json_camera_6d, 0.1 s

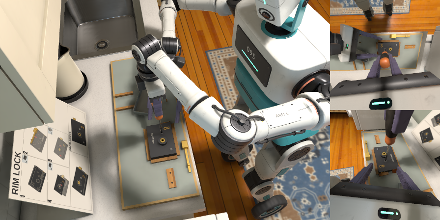R -5 29 1140, -7 98 20, -98 -11 18, 90. L -26 -7 1007, 8 58 81, 27 77 -58, 28. Base. Camera 1932, -9 -57 -82
{"right": {"position": [-0.005, 0.029, 1.140], "rotation": [-0.201, 0.182, -0.962, -0.977, -0.108, 0.184], "gripper": 0.090}, "left": {"position": [-0.026, -0.007, 1.007], "rotation": [0.959, -0.268, 0.092, 0.271, 0.772, -0.575], "gripper": 0.028}, "base": [0.000, 0.000, 0.000]}

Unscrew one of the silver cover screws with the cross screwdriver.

{"right": {"position": [-0.005, 0.029, 1.140], "rotation": [-0.202, 0.182, -0.962, -0.977, -0.107, 0.185], "gripper": 0.090}, "left": {"position": [-0.026, -0.005, 1.009], "rotation": [0.748, -0.576, 0.329, 0.657, 0.577, -0.484], "gripper": 0.000}, "base": [0.000, 0.000, 0.000]}
